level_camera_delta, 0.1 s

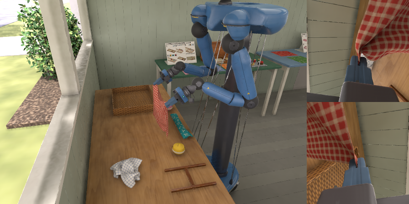R 3 626 1433, -82 53 -19, -52 -85 -11, 2. L 74 626 1117, -83 53 -18, 52 85 12, 2. Base. Camera 929, -1 48 88, 100 2 0

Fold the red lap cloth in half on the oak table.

R496511499501500499502 L496510499500500499502 B500500500
